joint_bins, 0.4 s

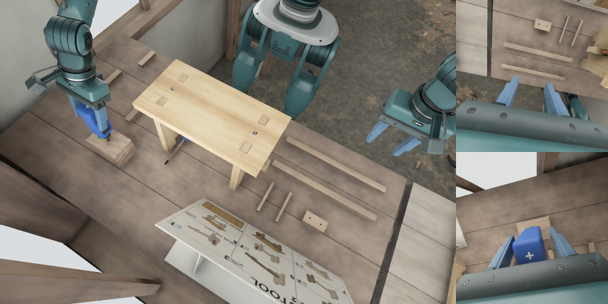R joints 95 24 -120 50 105 -58 24, 671 -256 186, 27 0 -96, -1 -100 0, 66. L joints 89 74 -84 109 91 -94 34, 411 369 271, 0 0 -100, -1 -100 0, 50. Torso joints 479. Base. Camera 835 196 750, -42 -19 -89, -51 86 6

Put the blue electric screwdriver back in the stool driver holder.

164 148 126 163 130 108 137 153 129 128 128 128 128 127 128 116 127 128 128 128
